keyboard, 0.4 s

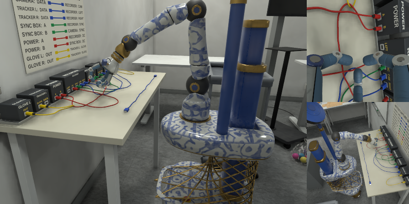R -273 284 1014, -64 74 -19, -59 -33 73, 23, tips 0 -20 132, 16 10 132, -16 10 132. Base. Camera 1156, 0 35 94, 100 -1 0

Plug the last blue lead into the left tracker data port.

> d44 s33 i1 q16 l1
